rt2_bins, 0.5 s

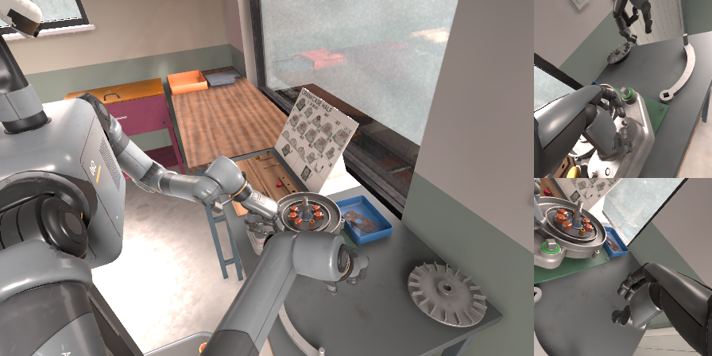R 532 -253 133, -2 -2 -100, 91 42 -2, 30, tips 17 24 124, 26 70 125, 6 70 125, -13 40 67. L 445 -11 96, -1 1 -100, -87 49 1, 9, tips 17 -28 108, 25 -62 109, 6 -44 67, -13 -41 60. Base. Camera 286 -575 702, 24 78 -58, 93 -35 -8

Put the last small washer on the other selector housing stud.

0 128 128 128 128 128 128 176 128 128 128 128 128 128 128 128 128 128 128 128 128 128 141 128 128 128 231 128 127 128 128 128 128 128 128 132 128 129 131 128 128 128
